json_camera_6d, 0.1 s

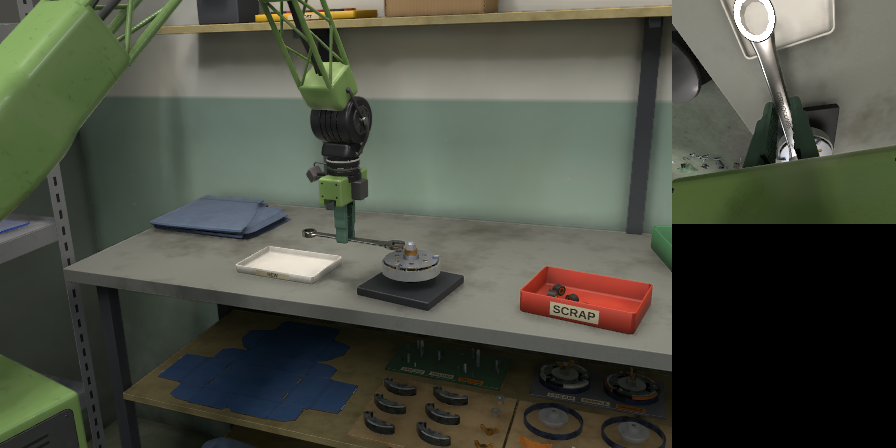R 19 36 1328, 4 95 29, 48 -28 83, 17. Base. Camera 511, -4 -95 -30
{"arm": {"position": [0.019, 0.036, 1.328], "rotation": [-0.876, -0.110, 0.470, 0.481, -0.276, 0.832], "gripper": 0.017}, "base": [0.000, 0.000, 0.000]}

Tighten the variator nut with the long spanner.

{"arm": {"position": [0.028, 0.035, 1.325], "rotation": [-0.875, -0.108, 0.473, 0.483, -0.276, 0.831], "gripper": 0.000}, "base": [0.000, 0.000, 0.000]}
